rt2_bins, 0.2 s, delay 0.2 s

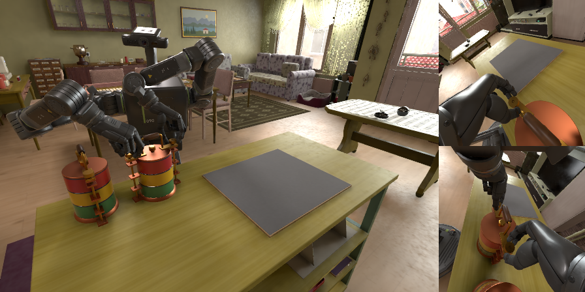R 510 -129 185, -21 5 -98, 25 97 0, 25, tips 15 27 124, 24 67 125, 6 67 125, -10 40 66, -22 39 59. L 448 15 184, 21 -1 -98, -4 -100 0, 25, tips 15 -27 125, 23 -67 126, 6 -67 126, -10 -40 66, -22 -39 60. Base. Camera 1186 -70 508, -85 30 -43, 33 94 1

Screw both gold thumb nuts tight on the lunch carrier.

0 127 127 128 128 128 58 238 129 133 126 128 127 127 128 127 127 128 128 128 128 128 128 128 128 128 126 128 57 241 129 120 125 127 130 127 128 133 126 128 128 126 129 127 126 128 128 128
